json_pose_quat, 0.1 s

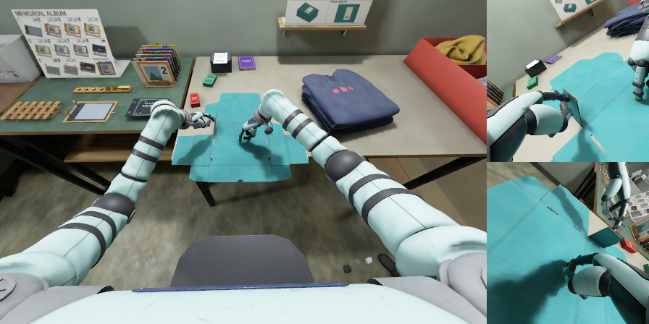R 564 -52 822, -8 -20 -98, 33 92 -22, 0, tips 28 66 79, 24 92 103, 4 34 54. L 584 136 859, -2 -31 -95, -99 16 -3, 0, tips 27 -65 79, 30 -94 100, 4 -34 54. Base. Head -1 52. Camera 125 -2 1360, 52 -1 -85, -2 -100 0
{"right": {"position": [0.564, -0.052, 0.822], "rotation": [0.022, -0.172, -0.979, 0.107], "gripper": 0.000, "thumb": [0.028, 0.066, 0.079], "index": [0.024, 0.092, 0.103], "middle": [0.004, 0.034, 0.054]}, "left": {"position": [0.584, 0.136, 0.859], "rotation": [0.108, 0.638, -0.754, 0.112], "gripper": 0.000, "thumb": [0.027, -0.065, 0.079], "index": [0.030, -0.094, 0.100], "middle": [0.004, -0.034, 0.054]}, "base": [0.000, 0.000, 0.000], "head": [-0.023, 0.905]}

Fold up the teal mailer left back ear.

{"right": {"position": [0.563, -0.053, 0.812], "rotation": [0.025, -0.172, -0.976, 0.128], "thumb": [0.028, 0.065, 0.079], "index": [0.026, 0.095, 0.101]}, "left": {"position": [0.586, 0.113, 0.849], "rotation": [0.053, 0.642, -0.762, 0.065], "index": [0.027, -0.094, 0.101]}}
